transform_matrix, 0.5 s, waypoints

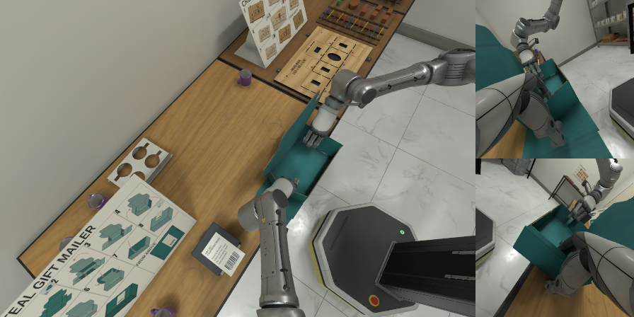R 555 -123 758, 7 3 -100, -3 100 3, 46, tips 14 20 134, 25 82 135, 7 82 135, -11 80 131. L 525 143 764, -15 -23 -96, 2 97 -24, 29, tips 15 -19 122, 16 -82 123, 7 -47 80, -11 -43 71. Base. Camera 528 393 1548, 27 -31 -91, -81 -58 -4
right matrix: -0.997 -0.033 0.070 0.555 -0.031 0.999 0.033 -0.123 -0.071 0.031 -0.997 0.758; gripper: 0.046; thumb: 0.014 0.020 0.134; index: 0.025 0.082 0.135; middle: 0.007 0.082 0.135; ring: -0.011 0.080 0.131
left matrix: -0.989 0.018 -0.149 0.525 0.053 0.972 -0.230 0.143 0.141 -0.235 -0.962 0.764; gripper: 0.029; thumb: 0.015 -0.019 0.122; index: 0.016 -0.082 0.123; middle: 0.007 -0.047 0.080; ring: -0.011 -0.043 0.071
base: 0.000 0.000 0.000

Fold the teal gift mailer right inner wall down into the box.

right matrix: -0.997 -0.039 0.063 0.555 -0.036 0.998 0.052 -0.125 -0.065 0.050 -0.997 0.755; gripper: 0.025; thumb: 0.014 0.031 0.132; index: 0.024 0.069 0.134; middle: 0.007 0.073 0.134; ring: -0.011 0.078 0.131
left matrix: -0.987 0.016 -0.161 0.523 0.052 0.973 -0.224 0.142 0.153 -0.230 -0.961 0.758; gripper: 0.030; index: 0.016 -0.083 0.123; middle: 0.006 -0.046 0.083; ring: -0.010 -0.044 0.073
